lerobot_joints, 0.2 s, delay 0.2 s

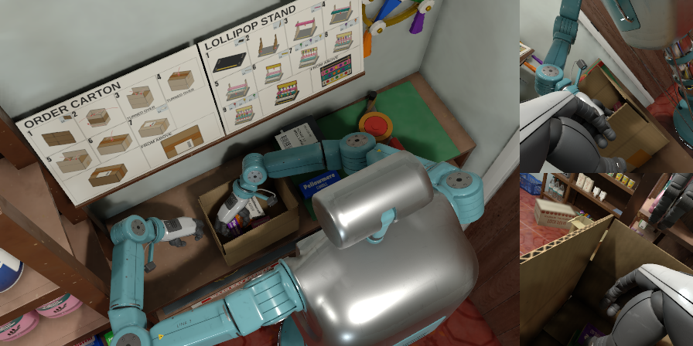R joints 64 -12 -86 58 88 -54 -28, 348 202 94, -21 -1 -98, -3 100 0, 39, tips 15 20 124, 21 74 125, 4 74 125. L joints 19 81 -23 109 118 -72 -73, 335 338 212, 0 -7 -100, -3 100 -7, 24, tips 15 -27 124, 21 -66 125, 4 -66 125. Torso joints 420. Base. Camera -220 329 1648, 40 -16 -90, -46 -89 -5
{"right_j1.pos": 63.7, "right_j2.pos": -11.7, "right_j3.pos": -86.3, "right_j4.pos": 57.8, "right_j5.pos": 88.3, "right_j6.pos": -53.6, "right_j7.pos": -28.2, "right_grip.pos": 41, "right_thumb_x.pos": 15.1, "right_thumb_y.pos": 19.6, "right_thumb_z.pos": 124.2, "right_index_x.pos": 20.8, "right_index_y.pos": 73.7, "right_index_z.pos": 125.0, "right_middle_x.pos": 4.2, "right_middle_y.pos": 73.9, "right_middle_z.pos": 125.4, "left_j1.pos": 18.7, "left_j2.pos": 80.8, "left_j3.pos": -22.6, "left_j4.pos": 109.4, "left_j5.pos": 118.3, "left_j6.pos": -71.9, "left_j7.pos": -73.2, "left_grip.pos": 25, "left_thumb_x.pos": 14.9, "left_thumb_y.pos": -27.2, "left_thumb_z.pos": 124.4, "left_index_x.pos": 20.8, "left_index_y.pos": -66.0, "left_index_z.pos": 125.0, "left_middle_x.pos": 4.2, "left_middle_y.pos": -66.4, "left_middle_z.pos": 125.1, "t1.pos": 420.4, "forward.pos": 0.0, "left.pos": 0.0, "turn_left.pos": 0.0}

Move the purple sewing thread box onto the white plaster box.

{"right_j1.pos": 59.3, "right_j2.pos": -12.2, "right_j3.pos": -87.0, "right_j4.pos": 53.5, "right_j5.pos": 85.9, "right_j6.pos": -49.1, "right_j7.pos": -26.8, "right_grip.pos": 41, "right_thumb_x.pos": 15.2, "right_thumb_y.pos": 19.2, "right_thumb_z.pos": 124.1, "right_index_x.pos": 21.1, "right_index_y.pos": 73.5, "right_index_z.pos": 124.7, "right_middle_x.pos": 4.2, "right_middle_y.pos": 73.5, "right_middle_z.pos": 125.9, "left_j1.pos": 18.7, "left_j2.pos": 80.8, "left_j3.pos": -22.6, "left_j4.pos": 109.4, "left_j5.pos": 118.4, "left_j6.pos": -71.9, "left_j7.pos": -73.3, "left_grip.pos": 25, "left_thumb_x.pos": 14.8, "left_thumb_y.pos": -27.5, "left_thumb_z.pos": 124.5, "left_index_x.pos": 20.8, "left_index_y.pos": -66.2, "left_index_z.pos": 125.1, "left_middle_x.pos": 4.2, "left_middle_y.pos": -66.6, "left_middle_z.pos": 125.2, "t1.pos": 420.4, "forward.pos": 0.0, "left.pos": 0.0, "turn_left.pos": 0.0}
